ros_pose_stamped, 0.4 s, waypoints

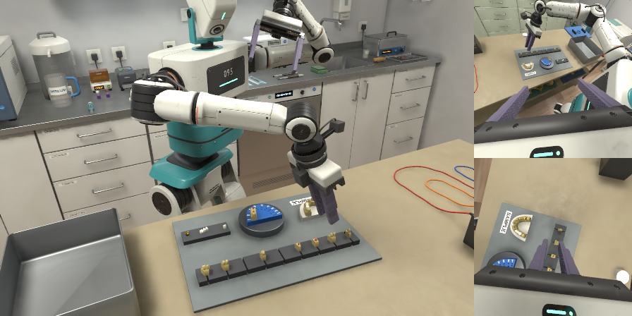R 599 -253 95, 17 28 -94, 86 -51 1, 28. L 280 57 347, 20 -71 -68, -79 -53 31, 128. Camera 812 -907 594, -51 72 -46, 83 56 -4
right_pose: {position: {x: 0.5990, y: -0.2531, z: 0.0951}, orientation: {x: -0.856, y: -0.488, z: -0.148, w: 0.081}}
right_gripper: {position: 0.0281}
left_pose: {position: {x: 0.2800, y: 0.0570, z: 0.3468}, orientation: {x: 0.834, y: -0.379, z: 0.261, w: 0.305}}
left_gripper: {position: 0.1280}

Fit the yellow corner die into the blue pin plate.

right_pose: {position: {x: 0.6200, y: -0.2492, z: 0.0767}, orientation: {x: -0.884, y: -0.430, z: -0.165, w: 0.077}}
left_pose: {position: {x: 0.2800, y: 0.0571, z: 0.3469}, orientation: {x: 0.834, y: -0.379, z: 0.260, w: 0.305}}
